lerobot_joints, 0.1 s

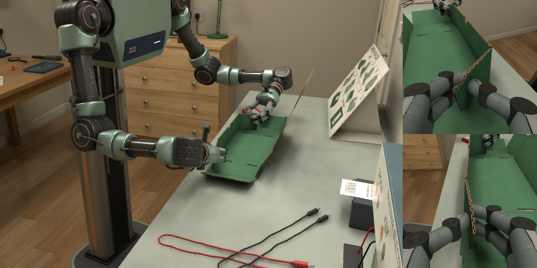R joints 11 15 88 79 -102 1, 443 -121 48, -13 88 -45, 98 17 4, 0, tips 0 -6 142, 12 8 144, -12 7 145. L joints 13 24 81 88 -106 -6, 440 196 52, -18 -88 -44, -97 22 -6, 0, tips 0 6 142, 12 -8 145, -12 -11 148. Torso joints 732. Base. Camera 925 -1102 601, -43 81 -41, 88 47 0
{"right_j1.pos": 10.8, "right_j2.pos": 14.6, "right_j3.pos": 88.2, "right_j4.pos": 79.0, "right_j5.pos": -101.9, "right_j6.pos": 1.4, "right_grip.pos": 0, "right_thumb_x.pos": 0.0, "right_thumb_y.pos": -6.3, "right_thumb_z.pos": 141.8, "right_index_x.pos": 11.5, "right_index_y.pos": 7.8, "right_index_z.pos": 144.4, "right_middle_x.pos": -11.5, "right_middle_y.pos": 6.8, "right_middle_z.pos": 144.8, "left_j1.pos": 13.1, "left_j2.pos": 24.4, "left_j3.pos": 81.4, "left_j4.pos": 88.1, "left_j5.pos": -105.6, "left_j6.pos": -5.9, "left_grip.pos": 0, "left_thumb_x.pos": 0.0, "left_thumb_y.pos": 5.6, "left_thumb_z.pos": 141.8, "left_index_x.pos": 11.5, "left_index_y.pos": -8.1, "left_index_z.pos": 144.9, "left_middle_x.pos": -11.5, "left_middle_y.pos": -11.4, "left_middle_z.pos": 148.0, "t1.pos": 732.3, "forward.pos": 0.0, "left.pos": 0.0, "turn_left.pos": 0.0}

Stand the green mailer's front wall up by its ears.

{"right_j1.pos": 13.2, "right_j2.pos": 11.8, "right_j3.pos": 85.7, "right_j4.pos": 75.7, "right_j5.pos": -105.0, "right_j6.pos": -1.4, "right_grip.pos": 0, "right_thumb_x.pos": 0.0, "right_thumb_y.pos": 11.3, "right_thumb_z.pos": 132.5, "right_index_x.pos": 11.5, "right_index_y.pos": -7.6, "right_index_z.pos": 137.3, "right_middle_x.pos": -11.5, "right_middle_y.pos": -7.8, "right_middle_z.pos": 137.8, "left_j1.pos": 15.5, "left_j2.pos": 21.8, "left_j3.pos": 80.3, "left_j4.pos": 84.7, "left_j5.pos": -108.0, "left_j6.pos": -6.8, "left_grip.pos": 0, "left_thumb_x.pos": 0.0, "left_thumb_y.pos": -12.0, "left_thumb_z.pos": 132.2, "left_index_x.pos": 11.5, "left_index_y.pos": 15.0, "left_index_z.pos": 131.6, "left_middle_x.pos": -11.5, "left_middle_y.pos": 7.6, "left_middle_z.pos": 138.0, "t1.pos": 731.9, "forward.pos": 0.1, "left.pos": 0.0, "turn_left.pos": 0.0}
